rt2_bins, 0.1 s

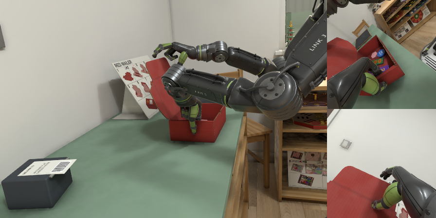R 651 -48 1035, 75 33 -57, 60 2 80, 76, tips 15 1 125, 23 92 125, 6 92 125, -10 40 66, -21 39 60. L 495 100 825, 0 -3 -100, 1 100 -3, 3, tips 15 -31 124, 20 -50 125, 4 -49 124, -10 -43 56, -22 -41 51. Base. Camera 244 954 1132, 38 -89 -25, -93 -37 -10

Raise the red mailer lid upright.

0 132 128 118 128 139 129 53 128 128 128 128 128 128 128 128 128 128 128 128 128 128 128 128 128 128 128 128 128 255 127 128 128 128 128 128 128 127 129 128 128 128 127 127 127 128 128 128
